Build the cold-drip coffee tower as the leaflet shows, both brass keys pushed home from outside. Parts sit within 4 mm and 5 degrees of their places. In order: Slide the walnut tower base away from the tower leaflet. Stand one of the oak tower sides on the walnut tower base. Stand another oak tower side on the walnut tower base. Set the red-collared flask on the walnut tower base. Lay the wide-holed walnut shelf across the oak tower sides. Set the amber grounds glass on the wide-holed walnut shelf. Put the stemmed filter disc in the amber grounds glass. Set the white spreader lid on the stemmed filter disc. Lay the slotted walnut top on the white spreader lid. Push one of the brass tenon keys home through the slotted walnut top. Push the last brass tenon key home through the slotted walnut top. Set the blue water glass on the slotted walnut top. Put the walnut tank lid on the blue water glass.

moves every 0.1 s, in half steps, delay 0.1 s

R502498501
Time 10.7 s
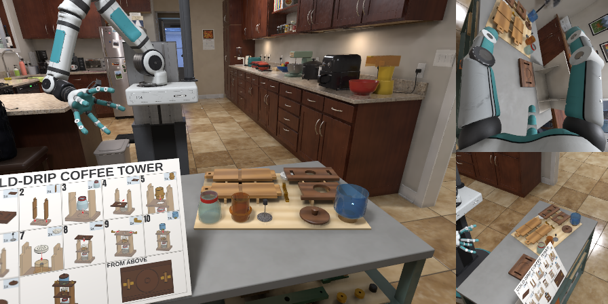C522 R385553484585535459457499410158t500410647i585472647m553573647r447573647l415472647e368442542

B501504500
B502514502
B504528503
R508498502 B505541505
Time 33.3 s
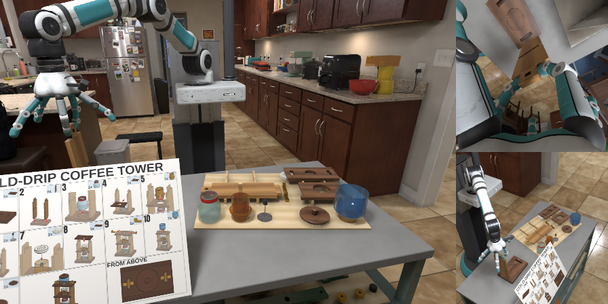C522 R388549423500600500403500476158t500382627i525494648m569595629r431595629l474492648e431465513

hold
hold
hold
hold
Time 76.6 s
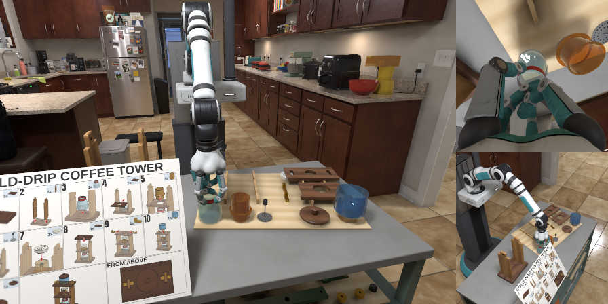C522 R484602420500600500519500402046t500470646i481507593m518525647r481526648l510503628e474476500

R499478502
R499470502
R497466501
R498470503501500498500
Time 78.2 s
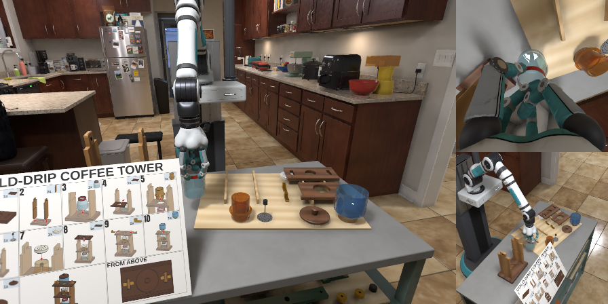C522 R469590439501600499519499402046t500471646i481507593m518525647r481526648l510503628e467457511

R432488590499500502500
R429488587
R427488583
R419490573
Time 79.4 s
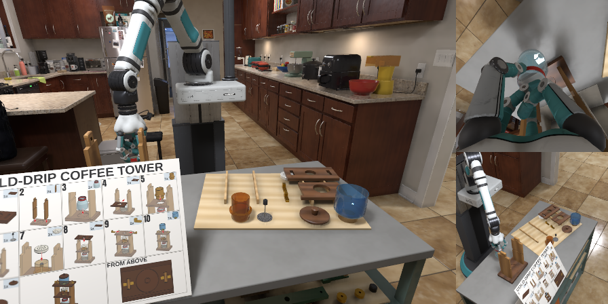C522 R414586461500600499519499402046t500471646i481507593m518525647r481526648l510503628e441447526

R499514430
R515520421
R515520416
R515520421
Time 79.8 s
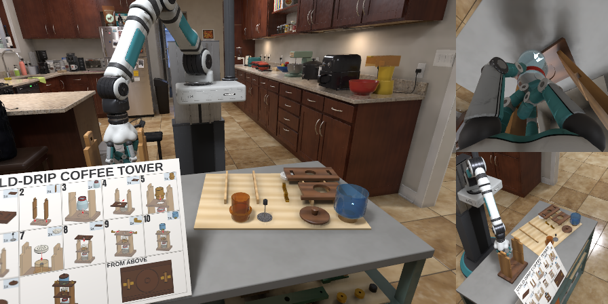C522 R414590445499600499519499402046t500471646i481507593m518525647r481526648l510503628e440456517

R514518430
R511518447
R507516464
R505512482
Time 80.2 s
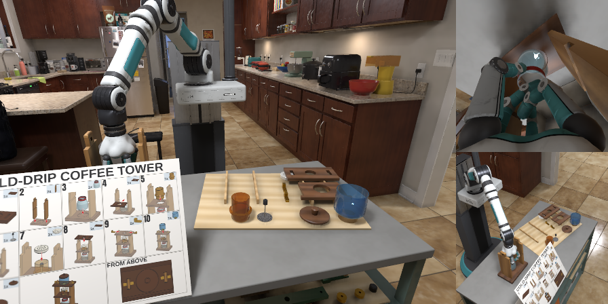C522 R416595431499600499519499402046t500471646i481507593m518525647r481526648l510503628e441466508

R503504492
hold
R502498501
hold
hold
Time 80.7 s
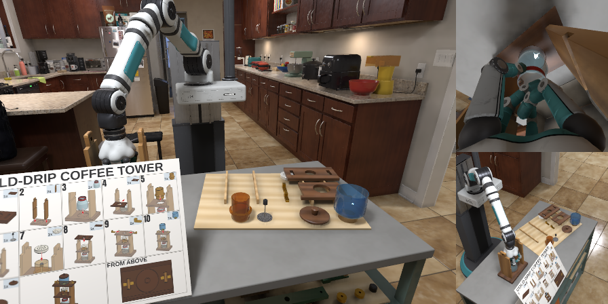C522 R417596429499600499519499402046t500471646i481507593m518525647r481526648l510503628e441469506

hold
hold
hold
R502498504
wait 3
R501504503
R499510504
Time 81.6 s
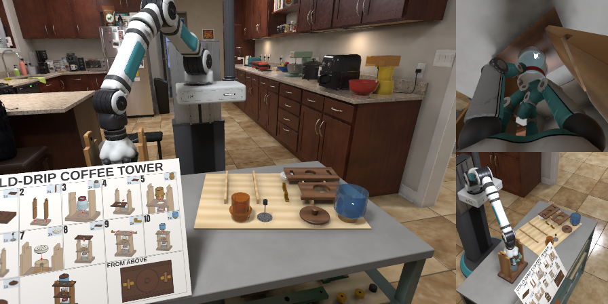C522 R417596430499600499519499402046t500471646i481507593m518525647r481526648l510503628e441469506

R499514504
R501512503
hold
hold
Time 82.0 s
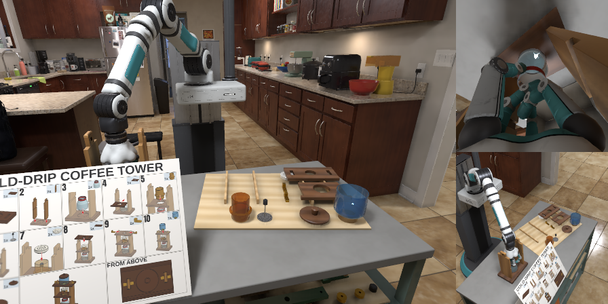C522 R417599430499600499519499402046t500471646i481507593m518525647r481526648l510503628e440471505

hold
R501498503
Rt500488500m505507500r495507500
Rt500489499m504505499r496506500
Rt500490498r496506499
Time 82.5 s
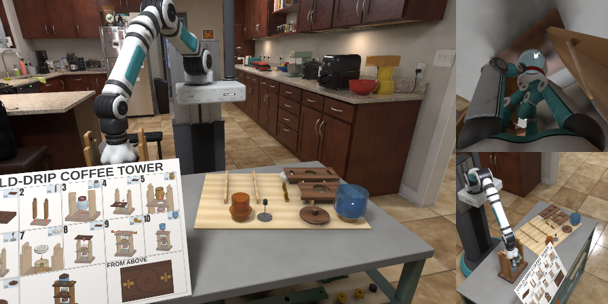C522 R417600430499600499519499402048t500469646i481507593m518526647r480527648l510503628e440471505

Rt500488500m505507500r495507500
Rt500493501m505507500r496505499
Rt500497502
Rt500501501
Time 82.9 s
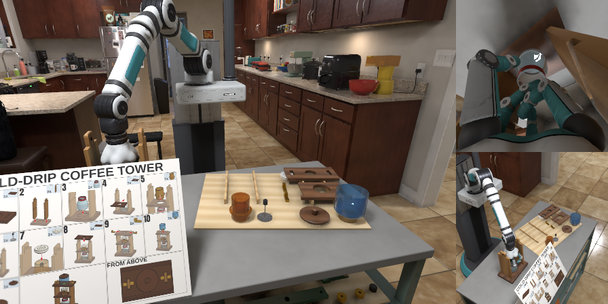C522 R417600430499600499519499402071t500454646i481507593m524534647r474535648l510503628e440471505

Rr500501500
hold
hold
R501474503
R501446503
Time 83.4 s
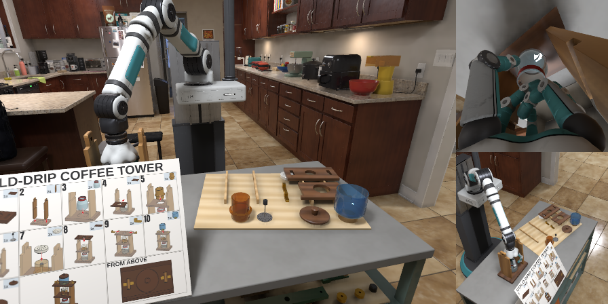C522 R417599430499600499519499402074t500455647i481507593m526536647r474536647l510503628e440471505

R499428502
R501424503
R500422500
R502420501
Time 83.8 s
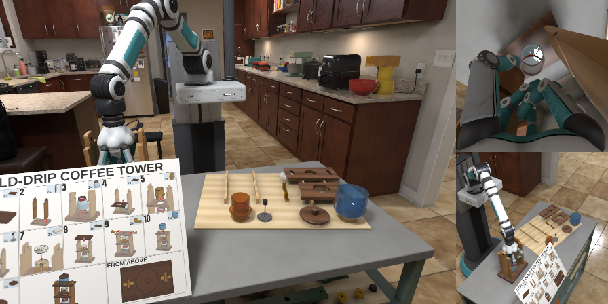C522 R417585430499600498519499402074t500455647i481507593m526536647r474536647l510503628e442463510

R501414503
R501408503
R501412503
R503420502497500501500
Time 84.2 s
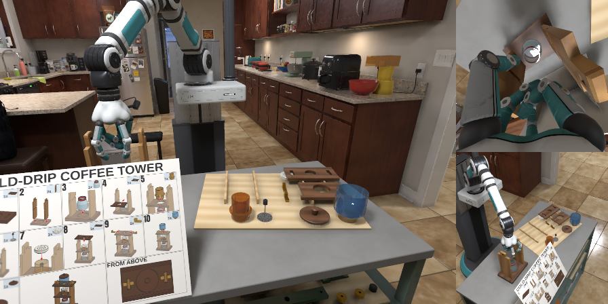C522 R417566430499600498519499402074t500455647i481507593m526536647r474536647l510503628e444455516

R519426503482500505500
R537426506466500508500
R558422507453496512500
R570422506451490513500
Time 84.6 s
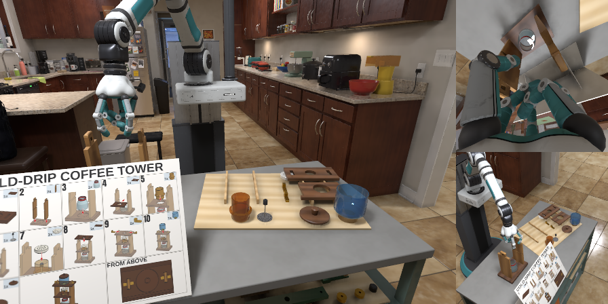C522 R422551430495598481519483403074t500455647i481507593m526536647r474536647l510503628e448444527

R582430504452478514500
R584442501460466516500
R589452500467456521500
R595458499471452521500
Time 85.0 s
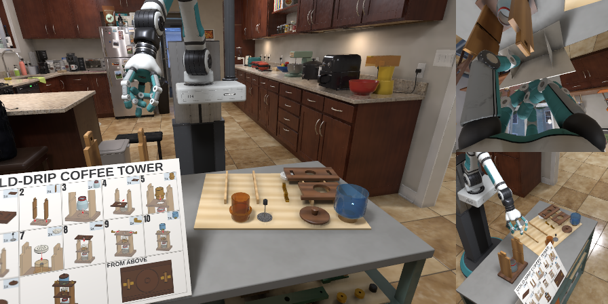C522 R440536429491586449540457419074t500455647i481507593m526536647r474536647l510503628e458432546

R604466500478450522500
R608474500487450523500
R610482502493448524500
R610490502496446524500
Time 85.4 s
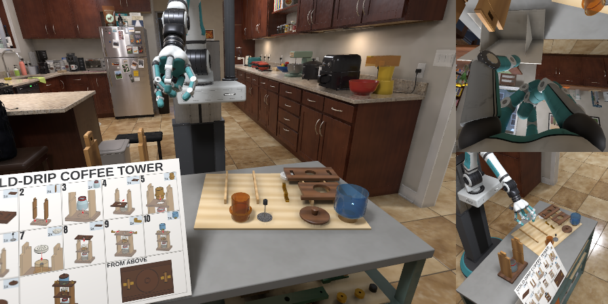C522 R462530429499577436573457447074t500455647i481507593m526536647r474536647l510503628e463429555

R610498502498446525500
R611506503498448525500
R612514506496448524500
R610520509496448524500
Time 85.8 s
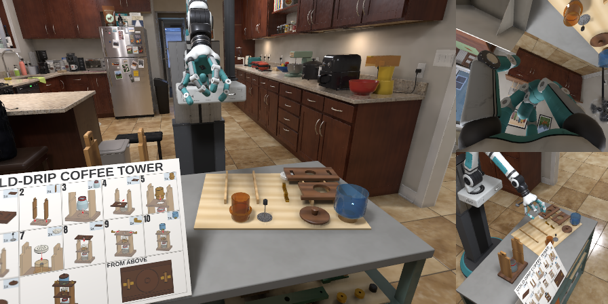C522 R487530429509577436594473481074t500455647i481507593m526536647r474536647l510503628e467429555

R607526509496448524500
R606530511494450523500
R604538514493450522500
R601542518493450522500
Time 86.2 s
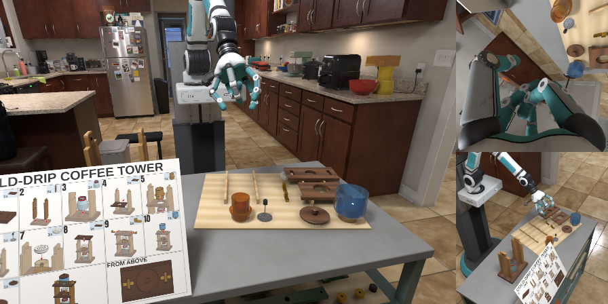C522 R510536430519577439598491518074t500455647i481507593m526536647r474536647l510503628e472431550

R599546518493452522500
R599550518494452523500
R596554522498452525500
R593558524502454526500
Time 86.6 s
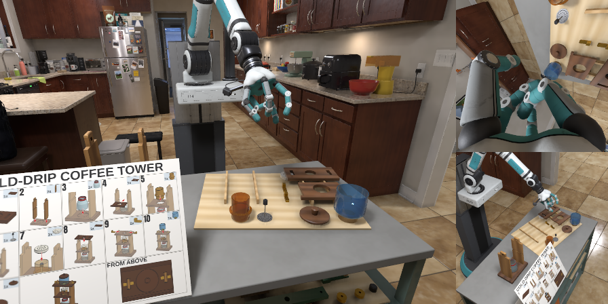C522 R532547434526578444585509552074t500455647i481507593m526536647r474536647l510503628e480435543

R589560526507454526500
R587564525511454527500
R583566527514454529500
R580570528517454528500
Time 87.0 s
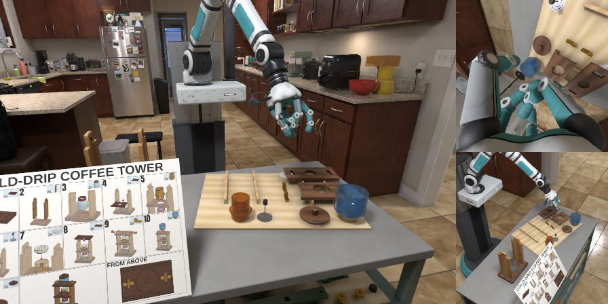C522 R551561439526587458560520578074t500455647i481507593m526536647r474536647l510503628e490442535

R576572530519454529500
R573574532521454529500
R570574533524456528500
R564576534524458528500
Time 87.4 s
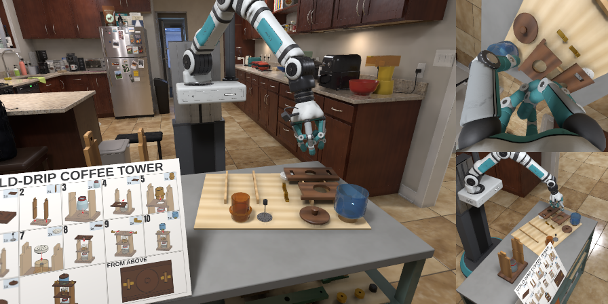C522 R568578446516596479526517595074t500455647i481507593m526536647r474536647l510503628e504456526

R557576534524466526500
R545570530523476520500
R527556521515488513500
R509542511
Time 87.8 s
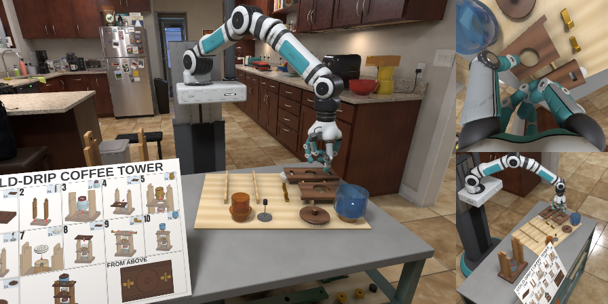C522 R579594453501600498502502600074t500455647i481507593m526536647r474536647l510503628e517477520

R499526504502500501500
R499512502
hold
hold
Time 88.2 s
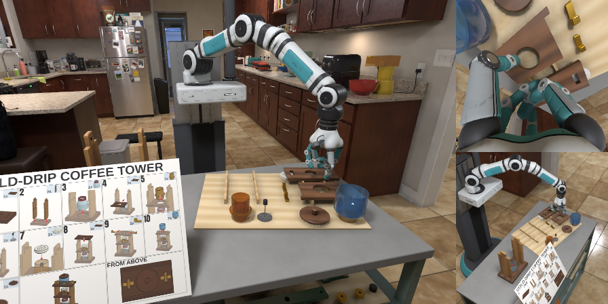C522 R580599454500600500501500600074t500455647i481507593m526536647r474536647l510503628e520484518

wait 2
R496498502
Rt500477501m503503500r498503500
Rt500479501
Rt500483500
Rt500489500
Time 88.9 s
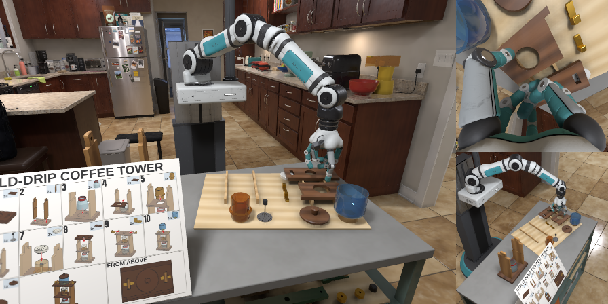C522 R580599454500600500501500600089t500438648i481507593m528538647r472538647l510503628e520484518

Rt500492500
Rt500493500
Rt500493500
Rt500494500
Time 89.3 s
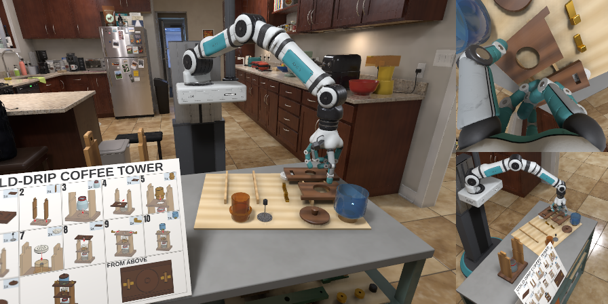C522 R580599454500600500501500600098t500426648i481507593m529539647r472539647l510503628e520484518

Rt500494500
Rt500494500
Rt500493499
Rt500493499
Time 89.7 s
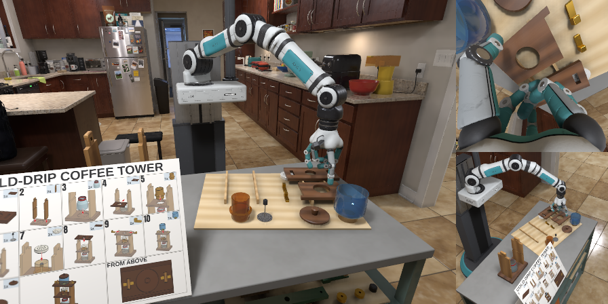C522 R580599454500600500501500600103t500418648i481507593m529539647r472539647l510503628e520484518

Rt500494499
Rt500497499
hold
R494496501
hold
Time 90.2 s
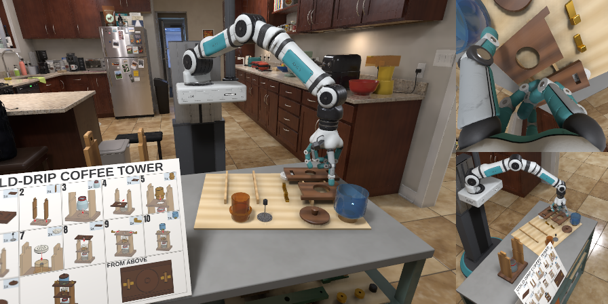C522 R580599454500600500501500600108t500410646i481507593m529539647r472539647l510503628e520484518

hold
hold
R498522499500502500500
R497546498
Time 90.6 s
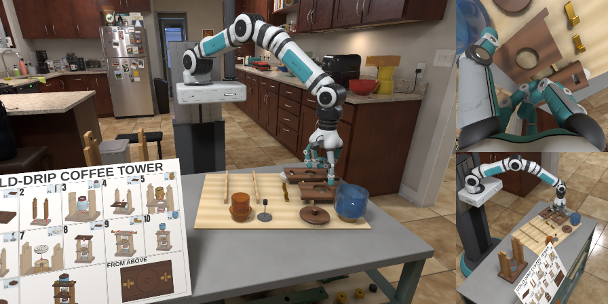C522 R579599454500600500501500600108t500410646i481507593m529539647r472539647l510503628e520483518

R495556497501502498500
R497548498
R497544501
R499538502
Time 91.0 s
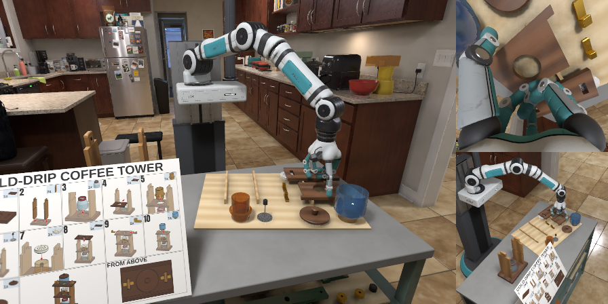C522 R579610453500600501503499600108t500410646i481507593m529539647r472539647l510503628e521491516

R499522502
hold
Rr496501500
Rr494501500
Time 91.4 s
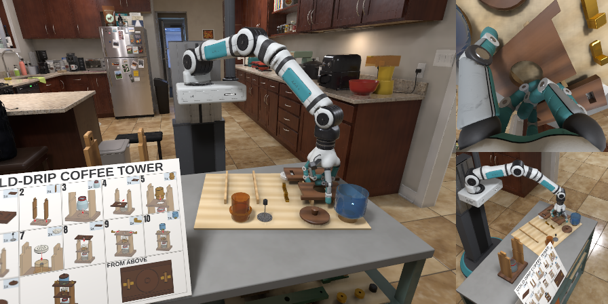C522 R579615453500600500503500600108t500410646i481507593m529539647r473539646l510503628e522495515

R497500501t500508501m495494500r495501500
Rt500510501r502491501
Rt500510500r500491501
R499498502t500509500m496494500r500491501
Rt500511499m495493499r502490500
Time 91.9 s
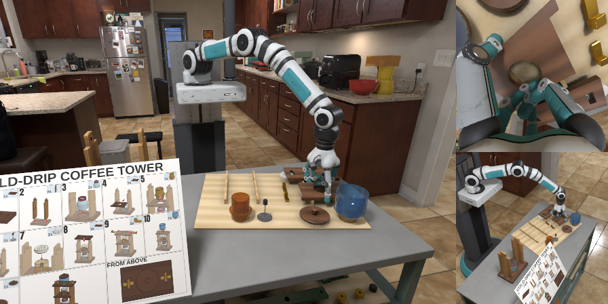C522 R579615453500600501503499600095t500419646i481507593m525535647r474535647l510503628e522495515

Rt500513500m495491499r503489499
Rt500514501m495490498r504488497
Rt500515503m496489497r503490497
Rt500517504m498490497r503491497
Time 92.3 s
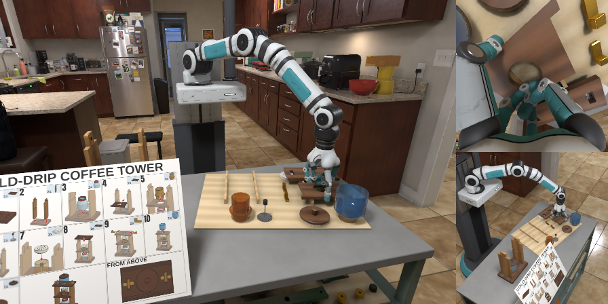C522 R579615453500600501503499600093t500421645i481507593m524534648r475534648l510503628e522495515

Rt500513505m499491497r502492497
hold
hold
hold
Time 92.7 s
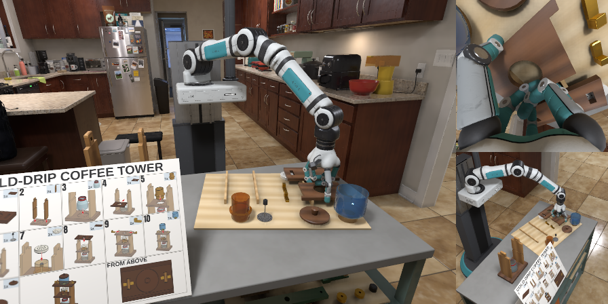C522 R579615453500600500503500600094t500420647i481507593m524534647r475535647l510503628e522495515

R498494503
R498488503
R497476501
R497468501
R497466501
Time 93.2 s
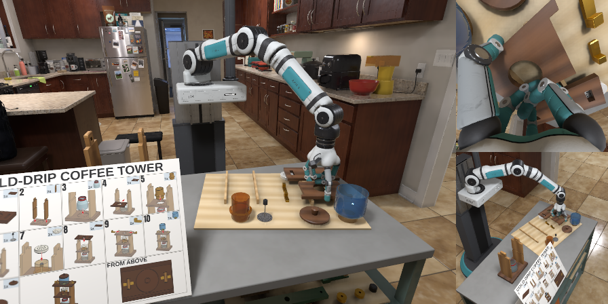C522 R579613453500600500503500600094t500420647i481507593m524534647r475535647l510503628e521493516

R499470502
R499480502
R499490502
hold
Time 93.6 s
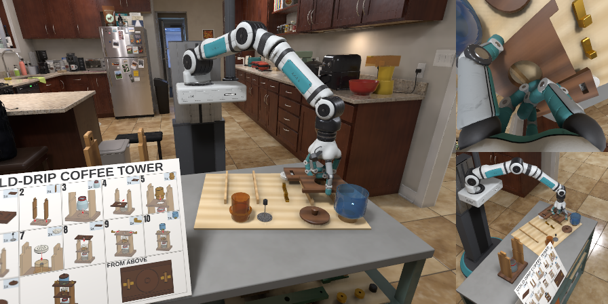C522 R579608453500600500503500600094t500420647i481507593m524534647r475535647l510503628e521490516

hold
R497470501
R497442501500502500500
R494422501500510500500
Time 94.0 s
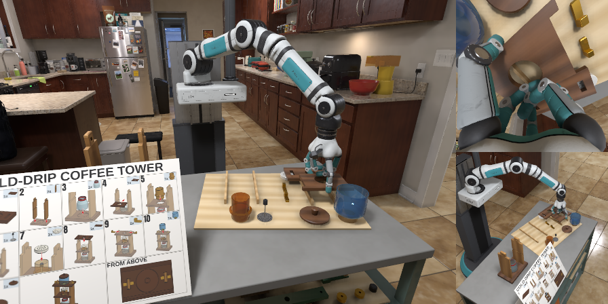C522 R579604453500600500503500600094t500420647i481507593m524534647r475535647l510503628e520488517

R492422502500522500500
R484428499500536500500
R472444495500548500500
R461454493500554500500
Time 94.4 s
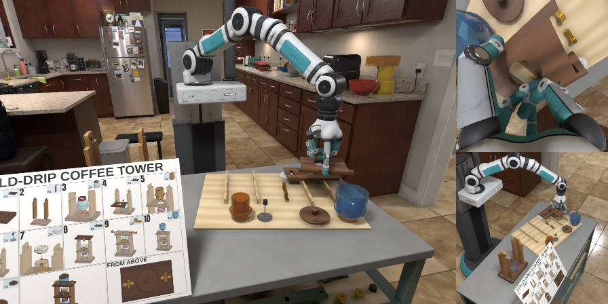C522 R577589452501600500523500597094t500420647i481507593m524534647r475535647l510503628e517478519

R455458491500558500500
R453460490500560500500
R452464489500560500500
R448468487500558500500
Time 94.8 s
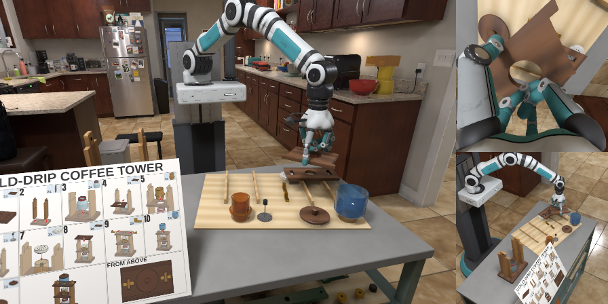C522 R568581450501600500562500579094t500421647i481507593m524534647r475535647l510503628e512470520

R450470485502558501500
R450472485502558501500
R451472486499558502500
R451474484499558502500
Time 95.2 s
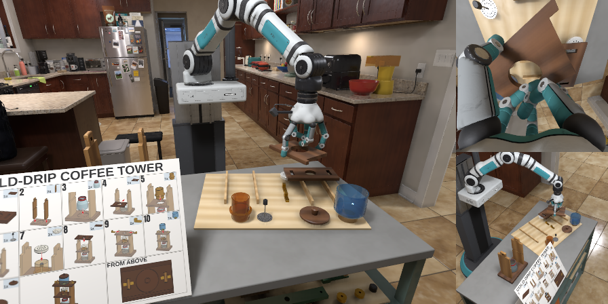C522 R558575447501600500589499545094t500421647i481507593m524534647r475535647l510503628e506464520

R451474484500560500500
R452476482500560500500
R453474483500558500500
R453476483500558500500
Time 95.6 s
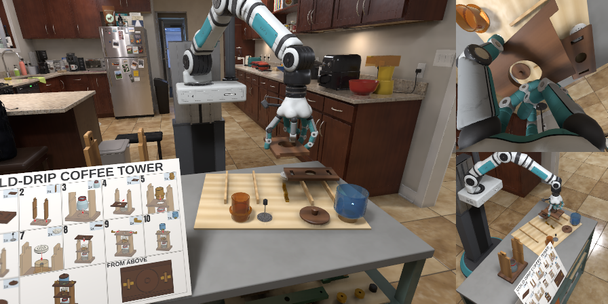C522 R548570443500600499600500503094t500421647i481507593m524534647r475535647l510503628e501460520

R453476483500558500500
R455476481500558500500
R455478481500558500500
R455478481500560500500
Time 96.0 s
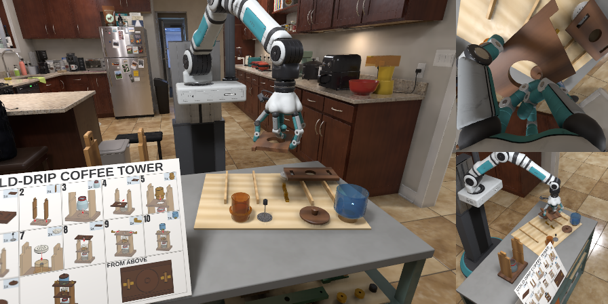C522 R539566439500600500592499461094t500421647i481507593m524534647r475535647l510503628e496457520

R455478481500560500500
R453478480500558500500
R455480481500558500500
R455480481500558500500
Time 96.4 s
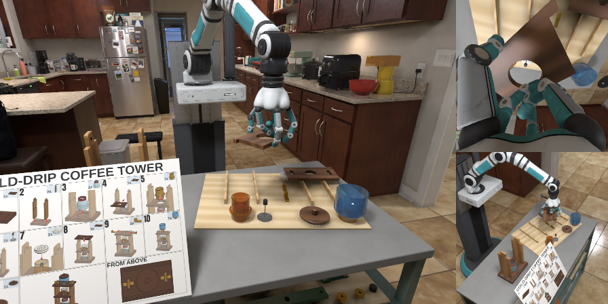C522 R529562434500600499566499425094t500421647i481507593m524534647r475535647l510503628e491456519

R453480483499558502500
R452480482499560502500
R456482483500556500500
R471488490500534500500
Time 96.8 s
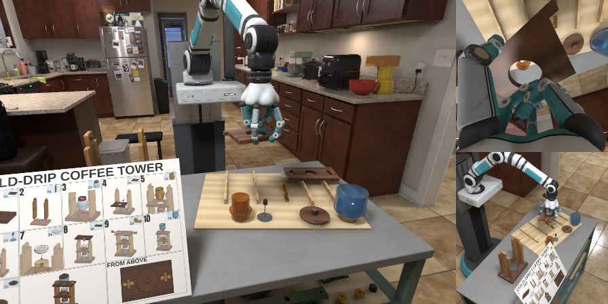C522 R520558430500600499528499404094t500421647i481507593m524534647r475535647l510503628e487455518

hold
hold
R499498502500500500500
hold
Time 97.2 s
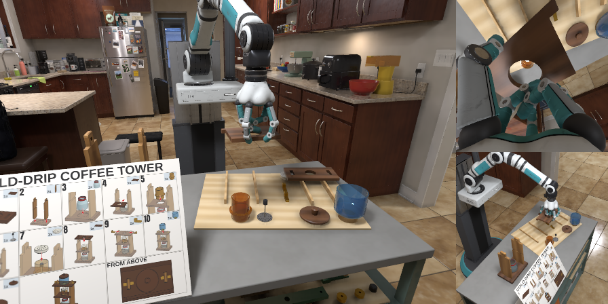C522 R518558429499600499518499402094t500421647i481507593m524534647r475535647l510503628e486454518

R493496500500504500500
R477490494500524500500
R460484488501546498500
R450482481501558498500
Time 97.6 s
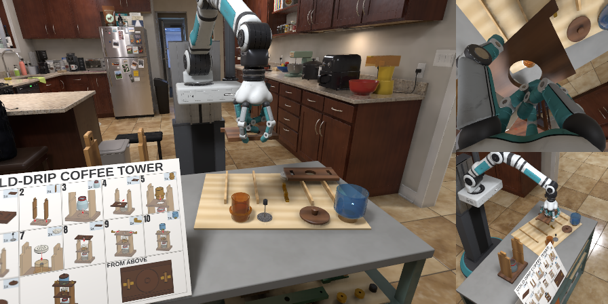C522 R515557428499600500506500400094t500421647i481507593m524534647r475535647l510503628e485454517

R450484481500560500500
R449484483500558500500
R448484484500558500500
R445484485500558500500
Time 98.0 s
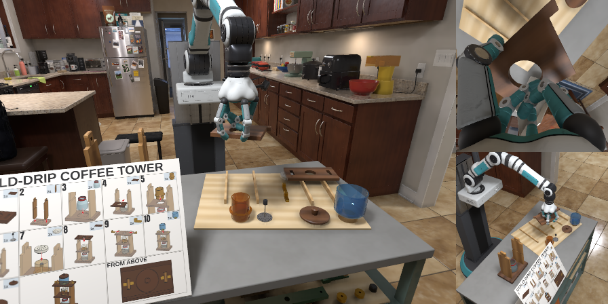C522 R504554424500600500463500407094t500421647i481507593m524534647r475535647l510503628e481454516

R443486484500560500500
R443488484500560500500
R442488485499558502500
R440488486499558502500
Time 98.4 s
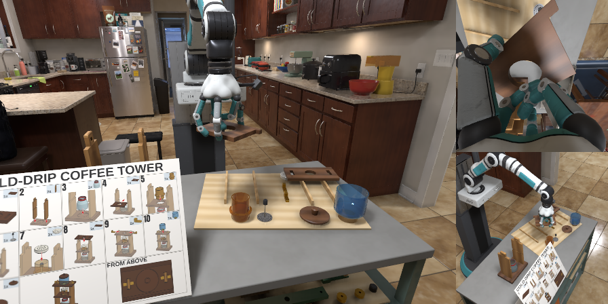C522 R493551420500600500427500432094t500421647i481507593m524534647r475535647l510503628e476455515

R440488486500558500500
R437492486500558500500
R436492488500558500500
R433492489500560500500
